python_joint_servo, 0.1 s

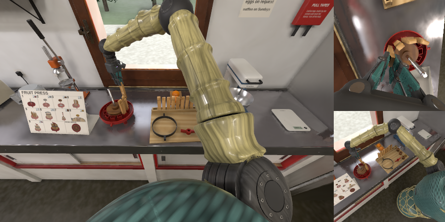R joints 122 24 31 70 136 66 -1, 925 -292 265, -1 -2 -100, -37 93 -2, 11. Torso joints 772. Base. Head -40 45. Camera 113 -52 753, 54 -45 -71, -64 -77 0
arm.servo_j([2.123, 0.420, 0.542, 1.230, 2.367, 1.144, -0.024])
arm.gripper.move(0.011)
torso.move(0.772)
base.move(0.000, 0.000, 0.000)
head.move(-0.698, 0.785)

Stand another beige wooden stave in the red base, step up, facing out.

arm.servo_j([2.107, 0.402, 0.545, 1.228, 2.372, 1.123, 0.025])
arm.gripper.move(0.000)
head.move(-0.696, 0.785)
